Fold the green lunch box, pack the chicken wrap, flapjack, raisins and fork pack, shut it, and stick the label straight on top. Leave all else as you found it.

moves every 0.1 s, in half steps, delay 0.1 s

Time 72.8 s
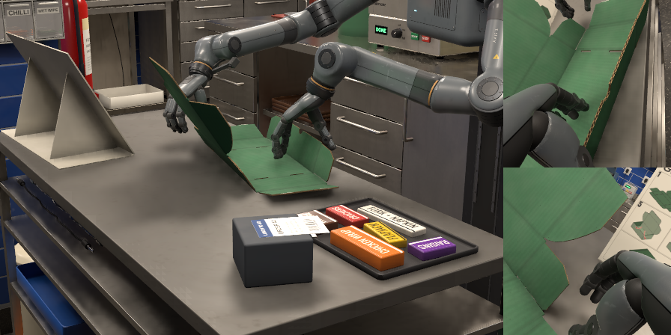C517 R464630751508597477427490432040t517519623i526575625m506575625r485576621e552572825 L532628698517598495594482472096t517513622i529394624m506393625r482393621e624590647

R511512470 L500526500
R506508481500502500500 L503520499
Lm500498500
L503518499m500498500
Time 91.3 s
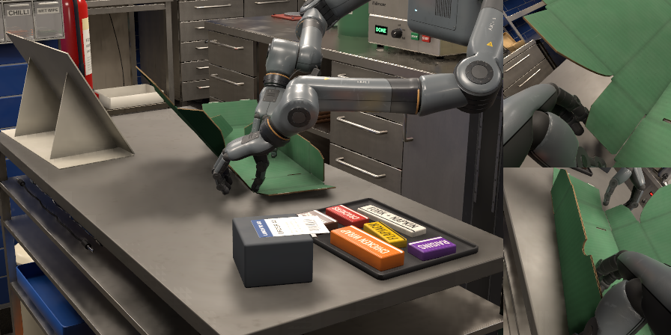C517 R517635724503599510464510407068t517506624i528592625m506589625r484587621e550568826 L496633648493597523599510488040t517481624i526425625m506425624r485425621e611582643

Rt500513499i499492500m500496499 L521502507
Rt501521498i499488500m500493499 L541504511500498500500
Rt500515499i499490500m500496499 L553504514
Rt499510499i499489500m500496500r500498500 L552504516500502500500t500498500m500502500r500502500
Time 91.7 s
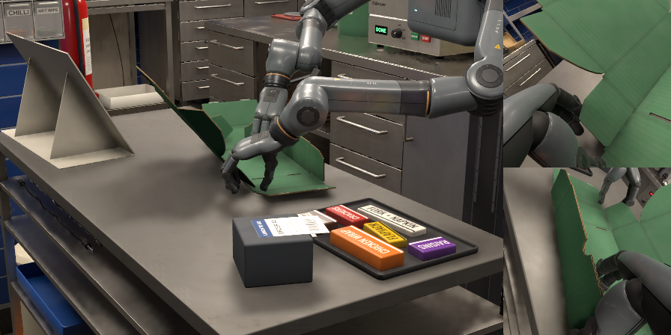C517 R518635724504599510464510407057t519514623i528591625m506583624r484584621e550568826 L502633650492597523599510489040t517481624i526424625m506425624r485425621e616583642

Rt498504500i499492501r500496500 L545502522499510502500t500494499i500503500m500501500r500505500
Rt498502500i499494501m500500501 L540502528498520504500t501483496i499509498m500504499
Rt498500500i500495500 L528498536495536507500t502471491i499516496m500507498
Rt498500500i500496500 L515496541490550507500t503472490i499516496m500508498
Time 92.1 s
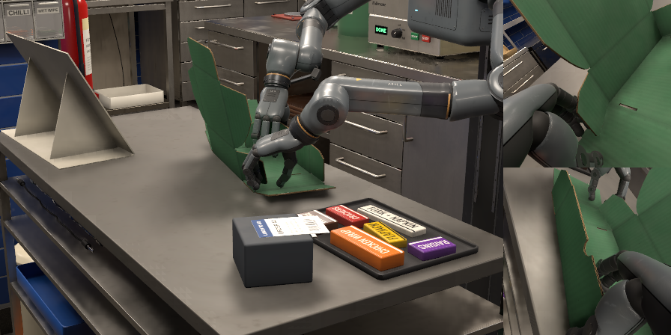C517 R518635724504599510464511407055t519514624i527589625m506582624r484581621e550568826 L512633655492597522597513479025t517470622i526430624m506428624r485429621e627585640

Rt498499500i500497500m500501500 L506494546490556509500t502479492i499514497m500509498r500504500
Rt498499500 L502494549489558510500t502487494i499511497m500509498r501506500
Rt498499500m500501500 L502494551487556510500t501489496i499512497m500508499r501507500
Ri500498501 L499494552487552510500t502491497m500506500r501506500
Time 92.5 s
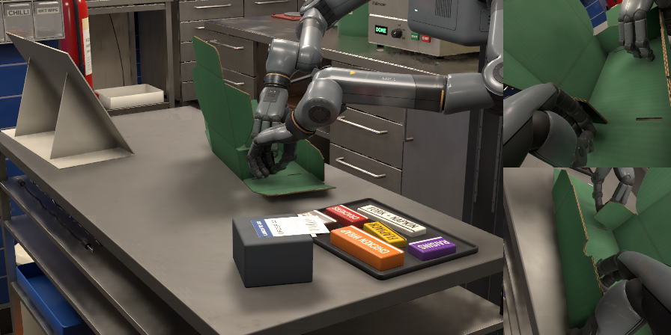C517 R518635724504599510464511407057t518513624i527589624m506582625r484581621e550568826 L513632664493598518582516445000t519449615i525441622m506438621r486433621e624582637

Rt499499500 L490490552489538504500t501496500i499508498m500502501r500505500
L482488551489524500500t500502502i500505499m500500501r500505500
L475486548490512498500t499508503i500502500m500498501r500505500
L473490547493504497500t499514505i500498502m500497502
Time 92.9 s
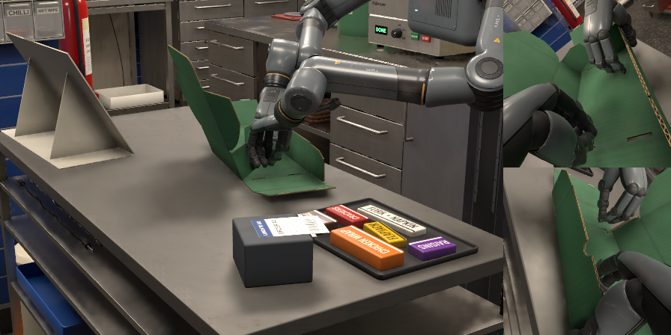C517 R518635724504599510465511407058t518511624i527589625m506583625r484581621e550568826 L512629676494599510561511422000t518451617i525441623m506442622r486441621e616580638

L469502545496494498500
Ri500498500m500501500 L467512540498484499500t500502501i500501500m500500501
Rt499499500 L464518537500478500500t502483493i499511495m500505498
L464520532500480500500t504470485i499518492m500509496
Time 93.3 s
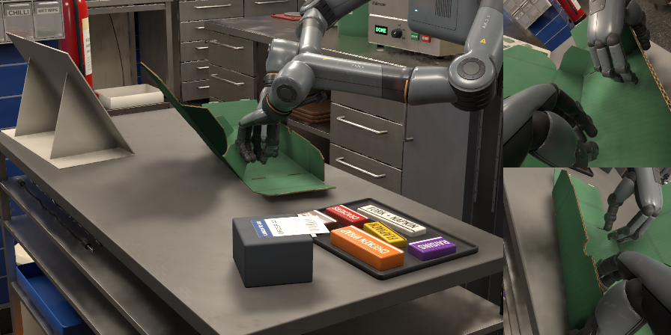C517 R518635724504599510465511407059t518511624i527589625m506583625r484581621e550568826 L505630685495600507566509426003t517460621i525442624m506440624r487444621e609581643

L476514520499488502500t504474486i499515493m500508496
Lt503485493i499510496m500503499r500500501
Lt502494497i499507498m500501500r500501500
L499502497t501500500i500503500m500500501r500502500
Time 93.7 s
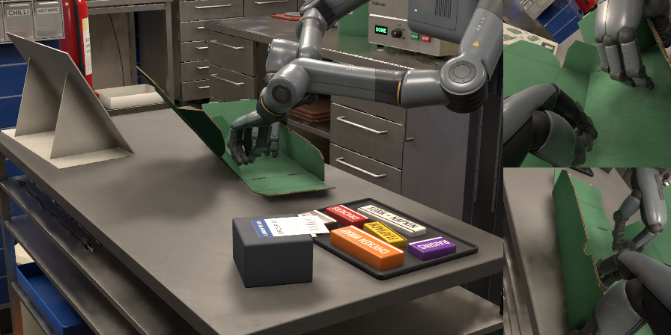C517 R518635724504599510465511407060t518511624i527590624m506584625r484581621e550568826 L501632689493600506572509431000t516451618i524444623m506444622r487444621e607583647

Lt500507502i500500501m500498501
Lt500511503i500497501m500497501
L496504498t500509503m500498501
L497504497t501499500i500501499m500501500
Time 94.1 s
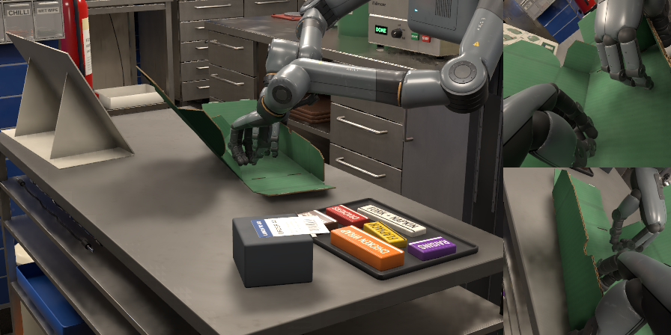C517 R518635724504599510465511407060t518510624i527589624m506584625r484581621e550568826 L501632689493600506572509431000t516457620i524443624m506443623r487446621e607583647

Lt502482493i499511496m500505498
Lt505470485i499518492m500509496
Lt504474486i499516493
Lt503484491i499512495m500504498
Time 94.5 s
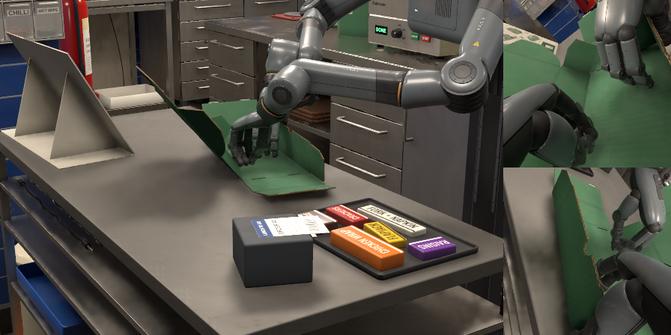C517 R518635724504599510465511407060t518510624i527589624m506584625r484581621e550568826 L501632688493600506572509431000t516451618i524445623m506445622r487446621e607583647

Lt502492496i499507497m500502499
L508478492501508498500t501500499i500504499m500500501r500501500
L522444486501520498500t500507502i500499501m500498501
L530422482500526500500t500510503i500497502m500497502
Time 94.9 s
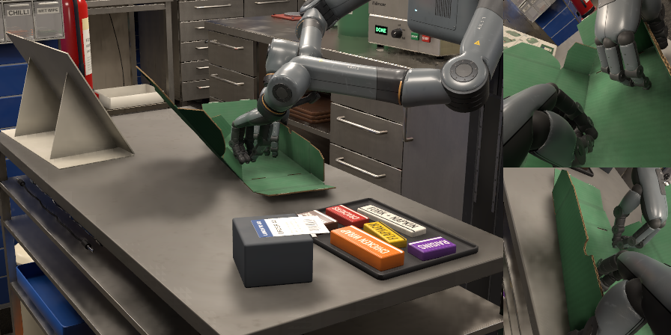C517 R518635724504599510465511407060t518510624i527589624m506584625r484581621e550568826 L503629687494600506569509428000t516453619i524444624m506445623r487447621e607582646

L531416483500528500500i500497501m500497501
L540432469505526504500t501496499i500503499m500501500
L549456447509526508500t503480491i499512494m500506497
L563482427514526513500t500508502i500499500m500500501
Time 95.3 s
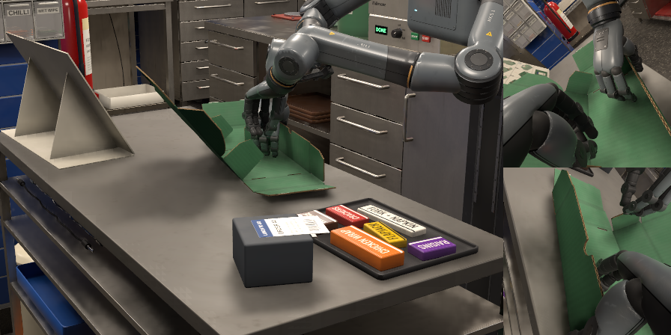C517 R518635724504599510465511407060t518510624i527590624m506584625r484581621e550568826 L509614683493599508555511417001t516460621i524442625m506442624r487447621e610576638

L571494413516526518500t500508504i500500502m500503501r500501500
L577506414516524518500t500508504i500500502m500503501
L580512422518522519500i500504501m500505500
L587526446517518521500t500498501i500504500r500501500
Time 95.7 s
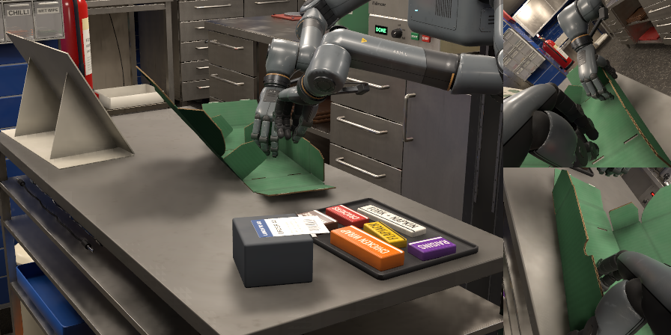C517 R518635724504599510465511407060t518510624i527589624m506584625r484581621e550568826 L524612667483596520537525411001t516462623i524444625m506446625r487448621e626575631

L597542473514514522500t500497500
L604552491514510522500t500496500i500502499
L604554498515508520500t501490497i499507497m500503499
L582554517514508517500t503477490i499515493m500507496
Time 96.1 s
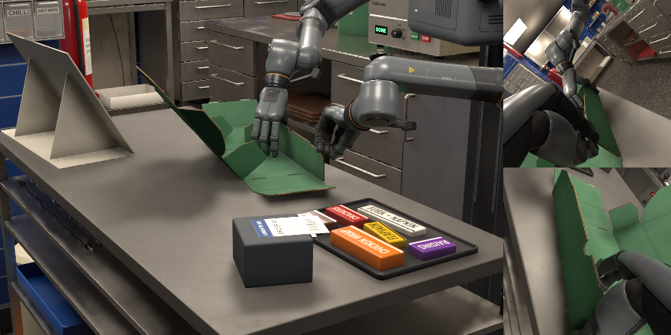C517 R518635724504599510465511407060t518510624i527589624m506584625r484581621e550568826 L547620660468588534521542412000t516460623i524448625m506449625r487449621e647578633

L553550539511506516500
L524546559505504513500t502487494i499509496m500504498
L505544572504504511500t502496498i500504498m500501499
L497530557t501502500i500501500m500499500
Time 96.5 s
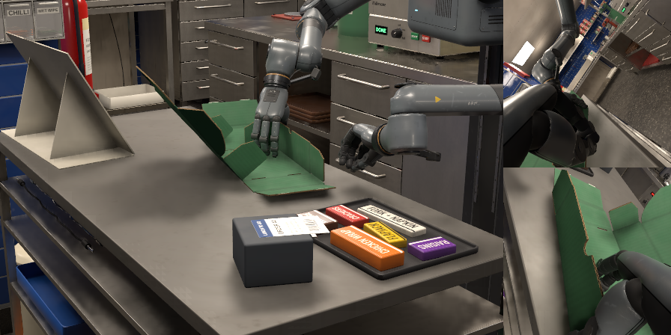C517 R518635724504599510465511407060t518510624i527589624m506584625r484581621e550568826 L557631669460582541512550414000t516457622i524449624m506450624r487449621e660583641

L495514526i500501500
L498504504500500500500i500501499
Li500501499m500501500
L496500498
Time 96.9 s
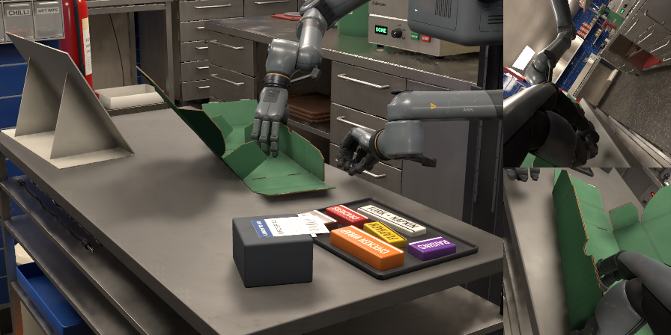C517 R518635724504599510465511407060t518510624i527589624m506584625r484581621e550568826 L556633675459581542511550414000t516460623i524449625m506449624r487449621e660586644

L482500492i500501500
L463502479
L453502473
L450502474
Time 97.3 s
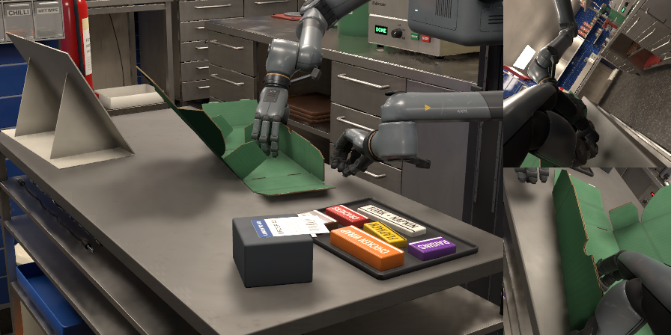C517 R518635724504599510465511407060t518510624i527590624m506584625r484581621e550568826 L552633672458580542511551414000t516460622i524448625m506450624r487449621e656586643

L446502478500500496500t501498500
L446502485501500492500i500502500
L443500495502498486500
L443500505499498482500
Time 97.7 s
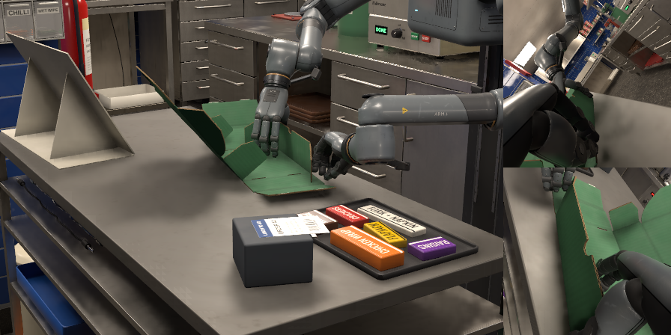C517 R518635724504599510465511407060t518510624i527590624m506584625r484581621e550568826 L541634668462582543513551415000t516460623i524448625m506450624r487449621e644588642

L443500516494498478500i500503499
L443500525487500475500
L447500531476502474500i500502499
L449500532470504474500
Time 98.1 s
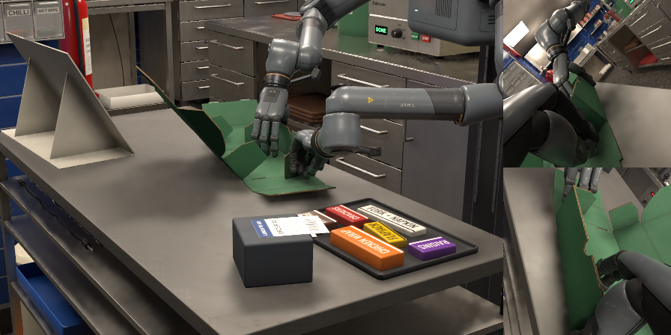C517 R518635724504599510465511407060t518510624i527589624m506584625r484581621e550568826 L531634671474588540520545413000t516460623i524449625m506450624r487449621e630586641

L452500540466508474500
L456502546460514476500i500502499
L469502550466520483500
L486500551482524492500t501497499
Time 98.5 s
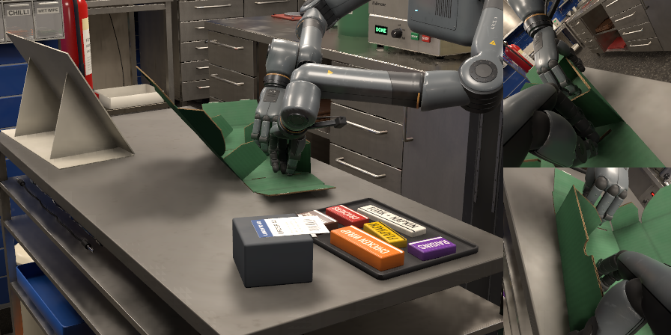C517 R518635724504599510465511407060t518510624i527589624m506584625r484581621e550568826 L521634680496599514518514403000t516460623i524449625m506450624r487449621e613581641

L503500554493524497500
L511502551497522501500
L510502537499516502500
hold
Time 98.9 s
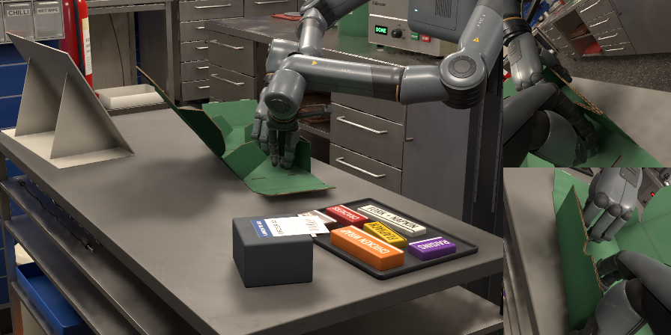C517 R518635724504599510465511407060t518510624i527589624m506584625r484581621e550568826 L522634691499600508502508400000t516460623i524449625m506450624r487449621e605580645

hold
hold
L490470493500488500500
L481436483500476500500
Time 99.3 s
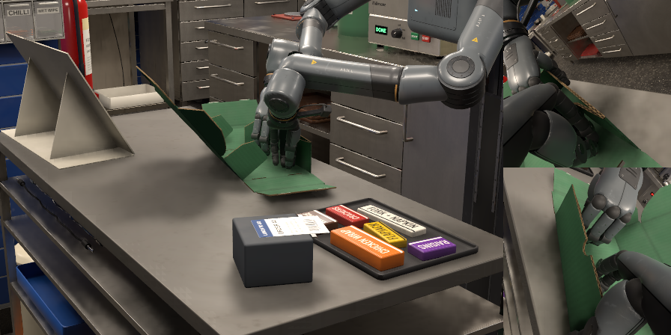C517 R518635724504599510465511407061t518510624i527589624m506584625r484581621e550568826 L522634691500600508501508400000t516460623i524449625m506450624r487449621e605580645

L484416482500474500500
L493416486503476499500t500498499e516480468
L498430471510480502500
L502450446519482506500
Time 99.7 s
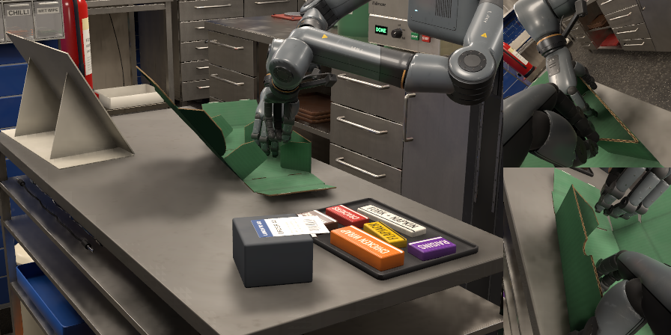C517 R518635724504599510465511407061t518510624i527589624m506584625r484581621e550568826 L520616688498600509520509402000t516460623i524449625m506450624r487449621e607577640

L506474413529482508500t501498500
L508496388537482510500
L507506379541480511500
L508506388538482512500
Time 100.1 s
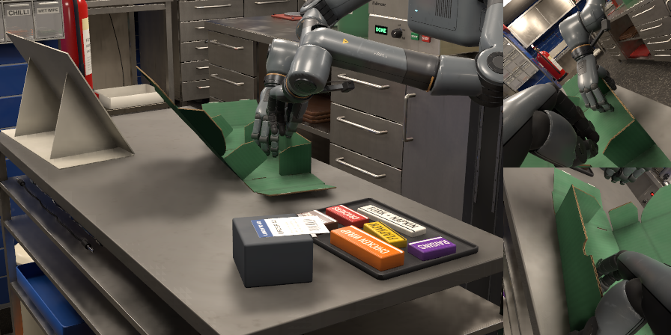C517 R518635724504599510465511407061t518510624i527589624m506584625r484581621e550568826 L521611669488595530531533411000t516460623i524449625m506450624r487449621e617577635

L505504430525490509500
L500504476
L496502498
hold
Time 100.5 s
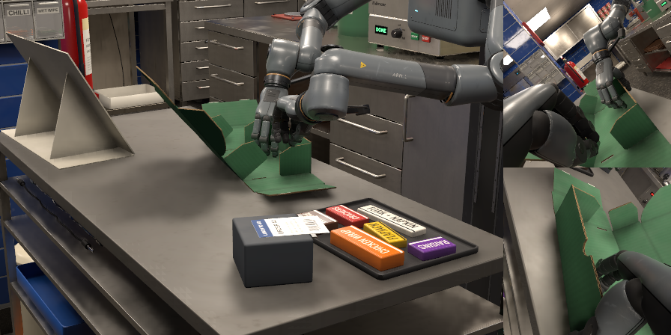C517 R518635724504599510465511407061t518510624i527589624m506584625r484581621e550568826 L522611657481588543534547419000t516460623i524449625m506450624r487449621e622578635

hold
hold
Lt503497499i500498501m500499500
Lt524488496i502474504m500486504r499493502
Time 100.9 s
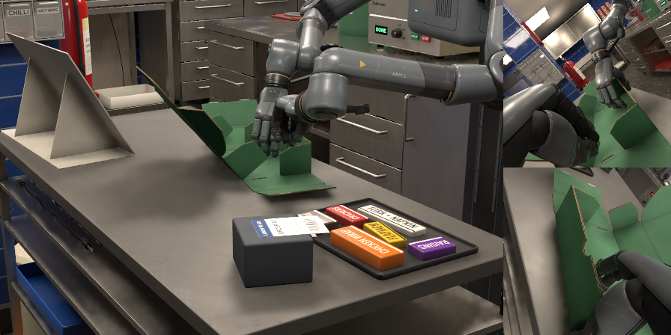C517 R518635724504599510465511407061t518510624i527589624m506584625r484581621e550568826 L522611657481588543534547419000t516460623i524449625m506450624r487449621e621578635

Lt542474486i506439495m500449507r497469506
Lt544462471i508422476m500423495r494439498
Lt524455461i507439470m500424478r493424480
Lt498460465m500448470r494444475
